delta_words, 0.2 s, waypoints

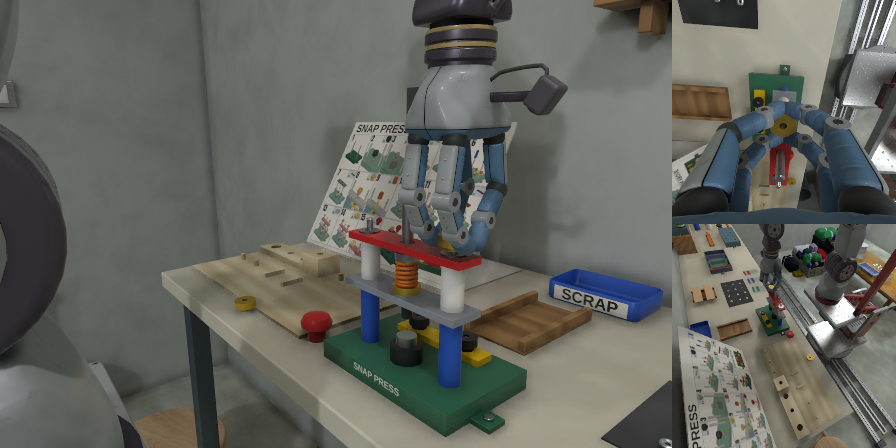R 106 111 429, 0 100 0, -74 0 -67, 0, tips 20 -5 144, 18 7 145, -18 5 144, -18 -7 145. Camera 1104, -1 22 97, 100 2 0

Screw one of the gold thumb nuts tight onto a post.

R right 2 up 6 ccw 12 open 26t499485503i500515502m500518502r500485502
